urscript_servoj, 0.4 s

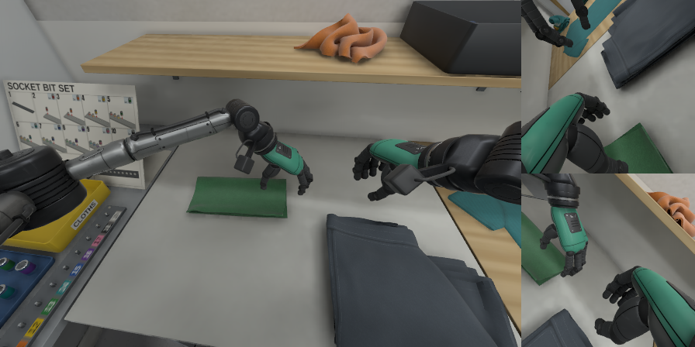R joints 49 67 -40 139 50 -71 44, 442 -151 984, 16 5 -99, 93 34 17, 32, tips 15 23 125, 21 70 125, 4 71 125, -13 71 122, -27 72 110. L joints 77 35 -75 95 87 -64 -33, 495 12 890, 8 8 -99, -6 100 8, 80, tips 15 0 125, 21 -93 126, 4 -96 125, -12 -97 122, -28 -96 107. Torso joints 242. Base. Head 8 38. Camera 140 12 1296, 70 11 -71, 14 -99 -2
servoj([0.8595, 1.1703, -0.7041, 2.4320, 0.8697, -1.2368, 0.7745]) # right
rq_move(169) # right
set_thumb([0.015, 0.023, 0.125]) # right
set_index([0.021, 0.070, 0.125]) # right
set_middle([0.004, 0.071, 0.125]) # right
set_ring([-0.013, 0.071, 0.122]) # right
set_little([-0.027, 0.072, 0.110]) # right
servoj([1.3436, 0.6022, -1.3145, 1.6587, 1.5124, -1.1140, -0.5832]) # left
rq_move(43) # left
set_thumb([0.015, 0.000, 0.125]) # left
set_index([0.021, -0.093, 0.126]) # left
set_middle([0.004, -0.096, 0.125]) # left
set_ring([-0.012, -0.097, 0.122]) # left
set_little([-0.028, -0.096, 0.107]) # left
set_torso([0.242])
set_base([0.000, 0.000, 0.0000])
set_head([0.1398, 0.6625])

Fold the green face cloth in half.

servoj([0.8612, 1.1698, -0.7032, 2.4325, 0.8712, -1.2385, 0.7745]) # right
rq_move(170) # right
set_thumb([0.015, 0.023, 0.124]) # right
set_middle([0.004, 0.070, 0.125]) # right
set_ring([-0.012, 0.071, 0.122]) # right
servoj([1.3148, 0.5813, -1.3548, 1.6159, 1.4938, -1.0542, -0.6152]) # left
rq_move(80) # left
set_thumb([0.015, -0.007, 0.125]) # left
set_index([0.021, -0.086, 0.125]) # left
set_middle([0.004, -0.086, 0.126]) # left
set_ring([-0.012, -0.088, 0.122]) # left
set_little([-0.028, -0.088, 0.109]) # left
